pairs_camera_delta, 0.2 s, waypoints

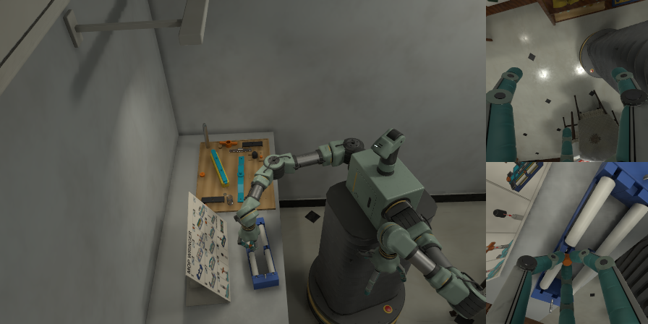R 33 378 1786, 6 70 71, 99 -14 6, 10, tips 0 -13 145, 11 7 146, -11 6 145. L 481 399 1393, 6 70 71, -31 -66 68, 142, tips 0 82 147, 71 -41 147, -71 -41 147. Base. Camera 1624, -6 -70 -71

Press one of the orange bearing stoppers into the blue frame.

R: position x=+1 y=+6 z=+8 grip=-10 thumb thumb_x=-1 thumb_y=+12 thumb_z=-7 index index_x=-12 index_y=-8 index_z=-7 middle middle_x=+11 middle_y=-9 middle_z=-8 | L: position x=+0 y=+0 z=+0 rotation rx=-0.1 ry=+0.0 rz=+0.0
